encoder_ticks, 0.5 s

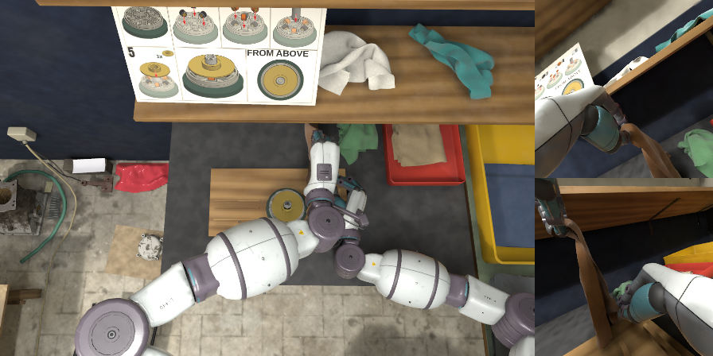R joints 85 11 -94 92 -20 -78 148, 781 236 72, 65 55 -53, 75 -57 34, 0, tips 21 52 154, 33 63 155, 7 63 154. L joints 130 62 -116 120 11 -65 99, 807 306 278, 58 12 -80, -79 -15 -60, 0, tips 21 -49 151, 29 -67 154, 6 -64 153. Torso joints 452. Base. Camera 458 383 1209, 25 5 -97, 19 -98 0
3017,2168,983,3099,1826,1161,3730,0,21,52,154,33,63,155,7,63,154,3527,2755,732,3415,2169,1309,3171,0,21,-49,151,29,-67,154,6,-64,153,452,0,0,2048

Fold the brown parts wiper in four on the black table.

3122,2254,935,3207,1906,1186,3548,0,23,78,144,29,47,148,7,57,151,3553,2759,740,3439,2240,1293,3137,0,24,-65,146,29,-56,149,6,-61,151,452,0,0,2048
